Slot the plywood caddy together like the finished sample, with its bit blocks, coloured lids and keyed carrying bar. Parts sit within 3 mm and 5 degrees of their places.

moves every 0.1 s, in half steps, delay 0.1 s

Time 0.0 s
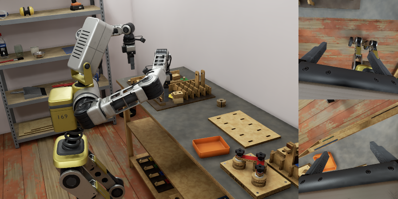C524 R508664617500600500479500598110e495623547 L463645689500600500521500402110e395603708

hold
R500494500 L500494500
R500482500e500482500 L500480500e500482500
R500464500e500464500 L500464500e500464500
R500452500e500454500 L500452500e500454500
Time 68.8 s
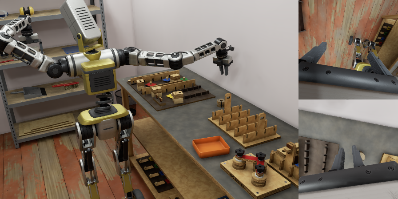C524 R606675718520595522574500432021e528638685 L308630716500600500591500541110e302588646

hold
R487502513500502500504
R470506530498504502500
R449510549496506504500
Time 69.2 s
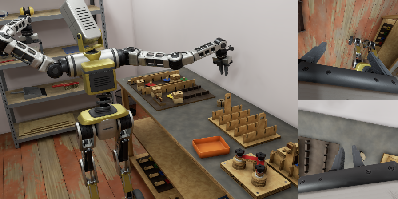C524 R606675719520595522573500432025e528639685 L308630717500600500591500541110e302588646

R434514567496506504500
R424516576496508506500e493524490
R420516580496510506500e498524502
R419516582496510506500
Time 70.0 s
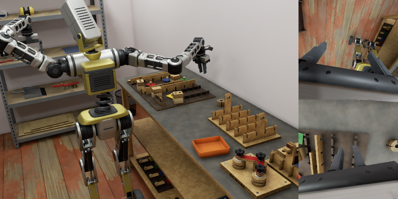C524 R577681747517598514566499425025e527646684 L308630717500600500591500541110e302588646

R408514571498508506500e510510537
R404514565496508506500e510504537
R403516561496510506500e512498545
R401514559498510506500e512482539
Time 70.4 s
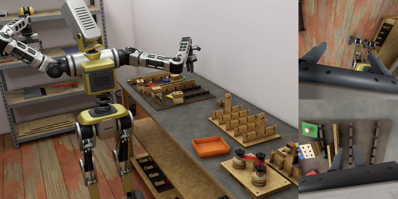C524 R555684764513599509560500420025e529647692 L308630717500600500591500541110e302588646

R397514554498508506500e512478543
R393514550496508506500
R393512546496508506500
R392512542498508506500
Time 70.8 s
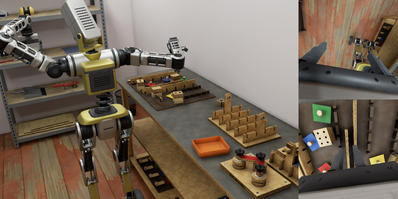C524 R533687776510599506554500416025e532644702 L308630717500600500591500541110e302588646

R392512538498508506500
R390512538498508506500e498496574
R390512538498508506500
R390512538498508506500
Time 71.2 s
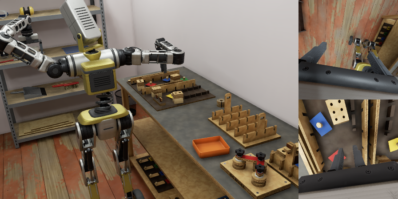C524 R509690785507600503549499413025e532642716 L308630717500600500591500541110e302588646

R390514536498508506500
R392514536498506506500
R396518534498506506500
R402522533500508506500
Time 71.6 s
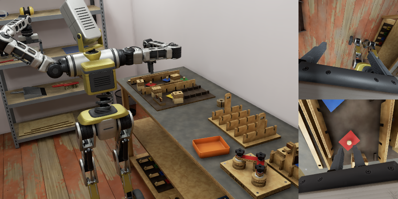C524 R486693792503600501545499411025e528638735 L308630717500600500591500541110e302588646

R414528529500506504500
R443530521500504504500
R471530510
R490518503
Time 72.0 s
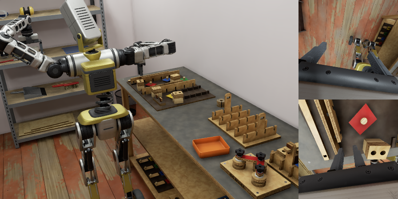C524 R468698799501600500541500409025e521635751 L308630717500600500591500541110e302588646

hold
hold
hold
hold
hold
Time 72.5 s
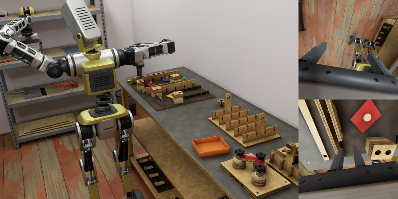C524 R467701799500600500541500409025e520635752 L308630717500600500591500541110e302588646

R500500502
hold
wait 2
R491502524
R482504545
